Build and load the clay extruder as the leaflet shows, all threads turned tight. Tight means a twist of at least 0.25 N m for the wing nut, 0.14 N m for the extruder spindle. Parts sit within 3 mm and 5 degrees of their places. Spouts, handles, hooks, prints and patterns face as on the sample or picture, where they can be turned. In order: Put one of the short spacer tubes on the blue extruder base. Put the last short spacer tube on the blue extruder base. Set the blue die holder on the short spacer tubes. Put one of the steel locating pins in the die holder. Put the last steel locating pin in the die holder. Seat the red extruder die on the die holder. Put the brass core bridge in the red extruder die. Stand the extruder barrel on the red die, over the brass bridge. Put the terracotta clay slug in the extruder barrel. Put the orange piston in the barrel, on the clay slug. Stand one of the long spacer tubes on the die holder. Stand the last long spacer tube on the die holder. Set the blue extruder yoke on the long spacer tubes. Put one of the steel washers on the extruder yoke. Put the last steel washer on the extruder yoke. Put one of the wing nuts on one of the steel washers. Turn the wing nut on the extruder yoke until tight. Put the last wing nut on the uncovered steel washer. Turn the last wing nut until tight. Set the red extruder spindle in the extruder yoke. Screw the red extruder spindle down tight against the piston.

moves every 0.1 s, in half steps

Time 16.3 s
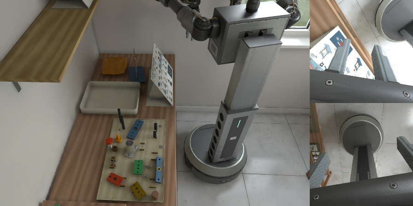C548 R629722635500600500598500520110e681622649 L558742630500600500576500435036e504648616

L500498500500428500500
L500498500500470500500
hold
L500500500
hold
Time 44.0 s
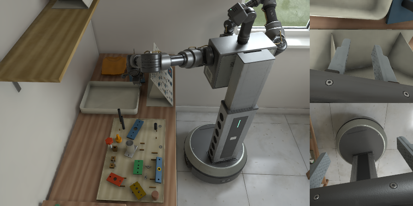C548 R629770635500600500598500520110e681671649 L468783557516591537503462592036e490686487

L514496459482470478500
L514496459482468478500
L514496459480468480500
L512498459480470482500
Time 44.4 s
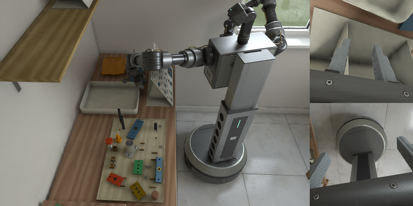C548 R629770635500600500598500520110e681671649 L471782549522593530477475594036e491683487

L512498459480470482500
L514498459478468482500
L514498457477468484500
L514500459477468484500
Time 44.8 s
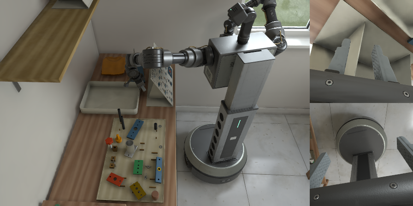C548 R629770635500600500598500520110e681671649 L473782542527594522457491590036e492680488

L514502459477470486500
L514502459475470486500
L514502459475468488500
L514502459475468488500
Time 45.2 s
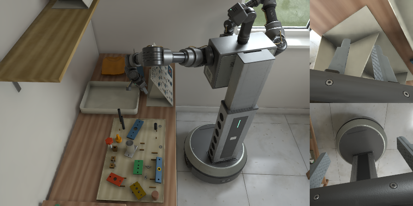C548 R629770635500600500598500520110e681671649 L476782532533594512436512576036e492678489

L514502459475470488500
L514502459473470489500
L514504459473468491500
L514504459473468491500
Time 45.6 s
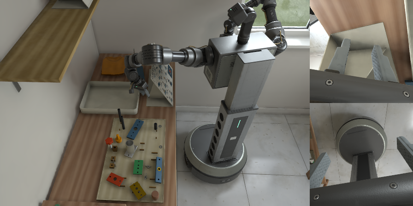C548 R629770635500600500598500520110e681671649 L479783524538593503423530557036e492677491

L514504459475470492500
L514504459473470493500
L514506459472470495500
L516506459470468495500e494506501
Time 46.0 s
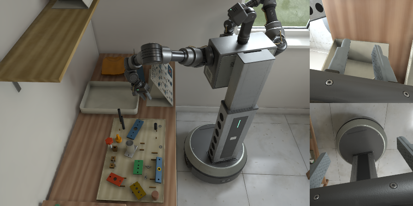C548 R629770635500600500598500520110e681671649 L482784516542590494415542533036e491677492

L514506459472470495500
L514508459472470497500
L514508459472470497500
L516508461470470499500
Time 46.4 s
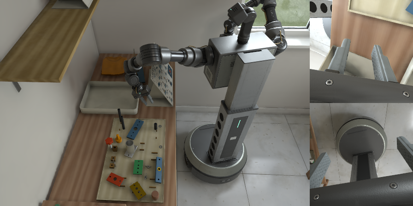C548 R629770635500600500598500520110e681671649 L485785508546588487412547505036e490678493

L514508461470470499500
L514508461470470501500
L514508459470470501500
L514510459472472501500
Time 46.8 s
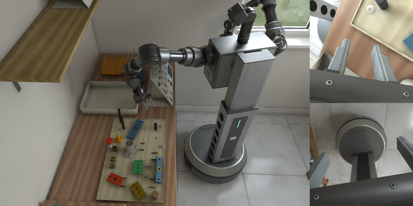C548 R629770635500600500598500520110e681671649 L488787500550584479414545477036e488679494

L514510459472472503500
L514512461469472505500
L514512461469472505500
L516512461469472505500
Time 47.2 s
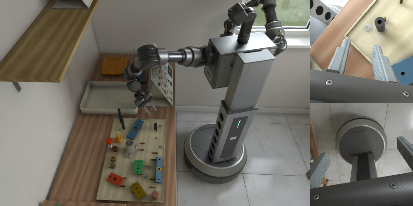C548 R629770635500600500598500520110e681671649 L490789492552580472420535452036e486682495

L514512461469472507500
L514512463469472507500
L513512465471474507500
L510508477482482504500
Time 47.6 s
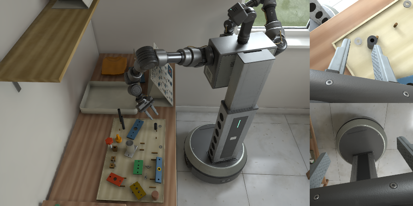C548 R629770635500600500598500520110e681671649 L493792485554577466429519432036e485684495

L503504490
L500500498
hold
hold
hold
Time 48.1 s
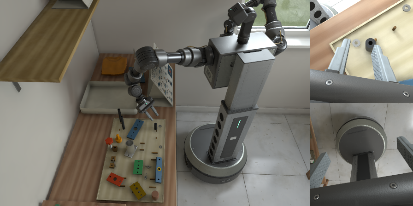C548 R629770635500600500598500520110e681671649 L493792484555576466430519431036e484685495

L503506486487490505500
L509514473477480508500
L511518469473476509500
L509516473477480508500
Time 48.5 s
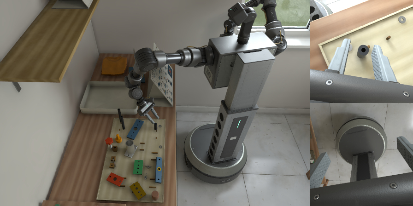C548 R629770635500600500598500520110e681671649 L495795479556574462439505421036e483687495

L506510484485488505500
hold
hold
hold
L500512498500500502500e501512492
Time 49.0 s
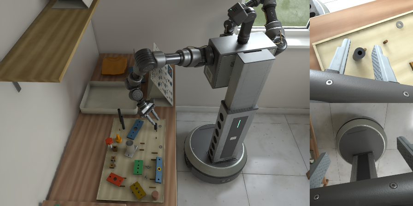C548 R629770635500600500598500520110e681671649 L495796478556573460442500419036e482689496

L500526498
L500538498
L500540500
L500532500
